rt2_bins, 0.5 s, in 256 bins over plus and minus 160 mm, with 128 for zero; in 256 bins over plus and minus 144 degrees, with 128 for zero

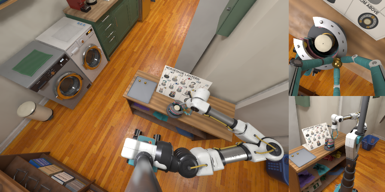R 397 -254 148, 0 1 -100, -13 -99 -1, 19, tips 0 -16 199, 15 8 199, -13 8 199. Base. Camera 57 7 1014, 40 11 -91, 25 -97 0

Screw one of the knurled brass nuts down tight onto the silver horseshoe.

0 129 128 128 128 128 141 223 128 122 130 138 131 131 120 132 130 128 128 128
